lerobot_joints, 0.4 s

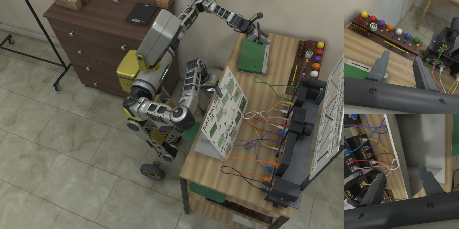R joints 113 15 -87 117 84 -95 13, 379 3 1090, 50 -1 -87, -87 2 -50, 60. L joints 135 73 -122 109 -119 63 58, 544 410 1146, 79 23 -58, 28 -96 0, 45. Torso joints 406. Base. Camera 582 -847 2292, -26 47 -84, 93 37 -7
{"right_j1.pos": 112.7, "right_j2.pos": 15.0, "right_j3.pos": -86.9, "right_j4.pos": 117.3, "right_j5.pos": 84.4, "right_j6.pos": -95.1, "right_j7.pos": 13.0, "right_grip.pos": 54, "left_j1.pos": 135.0, "left_j2.pos": 72.9, "left_j3.pos": -121.9, "left_j4.pos": 108.6, "left_j5.pos": -119.1, "left_j6.pos": 62.7, "left_j7.pos": 57.8, "left_grip.pos": 41, "t1.pos": 406.0, "forward.pos": 0.0, "left.pos": 0.0, "turn_left.pos": 0.0}

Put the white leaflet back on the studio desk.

{"right_j1.pos": 121.3, "right_j2.pos": 23.3, "right_j3.pos": -79.9, "right_j4.pos": 120.6, "right_j5.pos": 96.6, "right_j6.pos": -99.3, "right_j7.pos": 9.0, "right_grip.pos": 54, "left_j1.pos": 135.0, "left_j2.pos": 73.0, "left_j3.pos": -121.9, "left_j4.pos": 108.7, "left_j5.pos": -119.1, "left_j6.pos": 62.7, "left_j7.pos": 57.8, "left_grip.pos": 41, "t1.pos": 406.1, "forward.pos": 0.0, "left.pos": 0.0, "turn_left.pos": 0.0}
